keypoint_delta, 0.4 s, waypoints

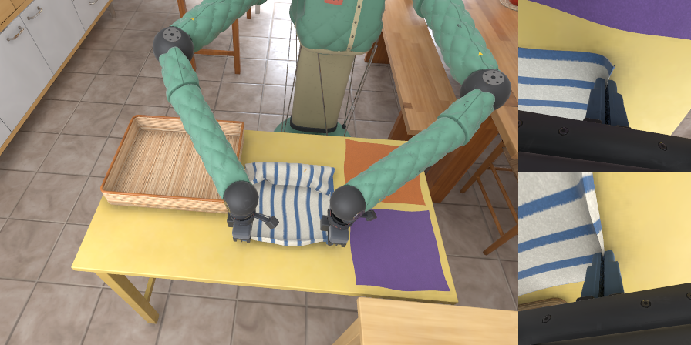R -33 918 453, 3 100 0, -11 0 -99, 2. L 219 917 441, -3 100 0, -11 0 -99, 3. Base. Camera 943, 1 80 60, 100 -1 0

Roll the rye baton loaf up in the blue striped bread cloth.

R501488506499500496500500505 L501490506501499504500499495 B500500500
